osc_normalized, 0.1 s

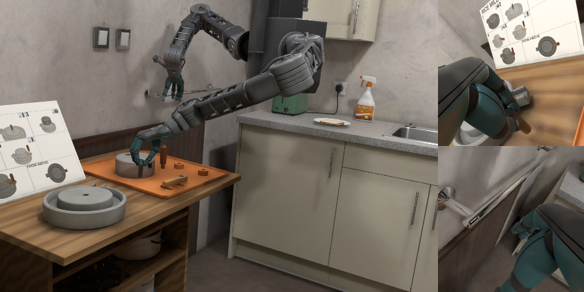R 302 -426 247, 19 -13 -97, -69 -72 -4, 96, tips 15 -12 123, 21 106 124, 4 106 125, -13 107 122. L 582 186 126, 25 -4 -97, -95 17 -25, 7, tips 15 -34 124, 21 -56 125, 4 -57 125, -12 -51 122. Base. Camera 941 1542 518, -41 -88 -23, -91 40 7

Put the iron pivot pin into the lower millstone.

[0.000, 0.000, 0.000, 0.000, 0.000, 0.000, -1.00, 0.000, 0.000, 0.000, 0.000, 0.000, 0.000, 0.000, 0.000, 0.000, 0.000, 0.000, 0.000, 0.130, 0.070, 0.017, 0.000, 0.001, 0.030, 1.00, 0.000, 0.000, 0.000, 0.000, 0.000, 0.000, 0.000, 0.000, 0.000, 0.000, 0.000, 0.000, 0.000, 0.000, 0.000]
